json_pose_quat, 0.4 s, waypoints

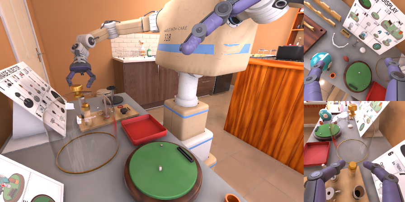R 495 -138 966, 14 82 -56, 99 -17 -1, 37, tips 0 -27 146, 0 27 146. L 345 436 1114, 55 3 -83, 54 -78 33, 126, tips 0 75 146, 0 -74 147. Base. Camera 520 516 1139, -46 -80 -39, -87 50 1
{"right": {"position": [0.495, -0.138, 0.966], "rotation": [0.306, -0.675, -0.568, -0.359], "gripper": 0.037, "thumb": [0.000, -0.027, 0.146], "index": [0.000, 0.027, 0.146]}, "left": {"position": [0.345, 0.436, 1.114], "rotation": [0.081, 0.901, 0.323, 0.278], "gripper": 0.126, "thumb": [0.000, 0.075, 0.146], "index": [0.000, -0.074, 0.147]}, "base": [0.000, 0.000, 0.000]}

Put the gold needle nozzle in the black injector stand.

{"right": {"position": [0.496, -0.104, 0.893], "rotation": [0.303, -0.673, -0.572, -0.358], "index": [0.000, 0.027, 0.147]}}
